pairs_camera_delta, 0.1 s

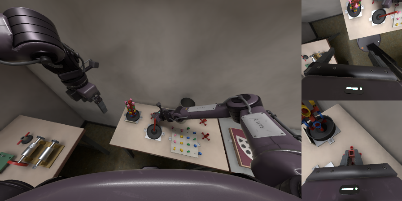R 26 116 828, -47 9 88, 71 -55 44, 17. L -246 17 436, 0 62 78, 87 38 -30, 110. Base. Camera 757, 0 -62 -78

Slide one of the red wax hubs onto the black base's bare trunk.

R: position x=+0 y=-2 z=-2 rotation rx=+0.1 ry=+0.0 rz=+0.0 grip=-2 | L: position x=+0 y=+0 z=+0 | base forward=+0 left=+0 turn_left=+0.0
